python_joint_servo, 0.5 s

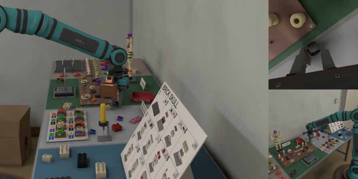R joints -22 5 111 0 64 131, 631 235 22, 0 0 -100, 95 -32 0, 28. Base. Camera 591 -1406 641, 7 94 -32, 100 -7 0
arm.servo_j([-0.392, 0.093, 1.931, -0.002, 1.115, 2.294])
arm.gripper.move(0.028)
base.move(0.000, 0.000, 0.000)

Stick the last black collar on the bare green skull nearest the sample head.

arm.servo_j([-0.328, 0.100, 1.919, -0.001, 1.121, 2.213])
arm.gripper.move(0.026)
